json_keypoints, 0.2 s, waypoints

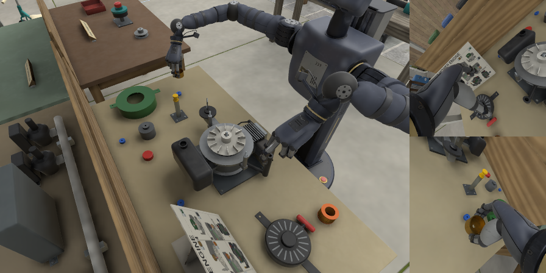R 538 -478 872, 0 0 -100, 65 76 0, 45, tips 15 18 124, 24 77 126, 6 78 125, -10 41 57, -22 41 52. L 521 300 1073, 0 0 -100, -100 3 0, 96, tips 15 12 123, 23 -106 124, 6 -106 125, -10 -40 66, -21 -39 60. Base. Camera 880 588 1639, -26 -59 -76, -89 45 -4
{"right": {"points": [537.5, -477.7, 992.2, 516.5, -502.6, 872.2, 558.8, -453.7, 872.1], "thumb": [15.1, 17.7, 124.2], "index": [24.1, 77.2, 125.5], "middle": [6.3, 77.5, 125.0], "ring": [-9.8, 41.4, 56.9], "little": [-21.8, 41.4, 51.6]}, "left": {"points": [520.2, 299.9, 1193.4, 462.6, 301.8, 1073.3, 578.5, 298.1, 1073.6], "thumb": [15.1, 12.3, 123.0], "index": [23.2, -105.6, 124.3], "middle": [5.9, -106.2, 125.3], "ring": [-10.2, -39.8, 66.2], "little": [-21.1, -39.1, 59.9]}, "base": [0.0, 0.0, 0.000]}

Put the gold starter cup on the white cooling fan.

{"right": {"points": [526.3, -435.0, 992.2, 509.9, -454.1, 872.2, 542.7, -416.1, 872.2], "thumb": [16.5, 36.8, 120.0], "index": [22.6, 66.3, 123.2], "middle": [6.2, 68.4, 122.9], "ring": [-9.9, 41.5, 56.7], "little": [-21.2, 40.9, 52.0]}, "left": {"points": [520.2, 300.3, 1193.2, 462.6, 302.1, 1073.0, 578.5, 298.4, 1073.4], "thumb": [15.1, 12.0, 123.1], "index": [22.6, -105.7, 124.2], "middle": [5.5, -106.2, 125.3], "ring": [-10.2, -39.9, 65.6], "little": [-20.7, -39.1, 59.7]}}
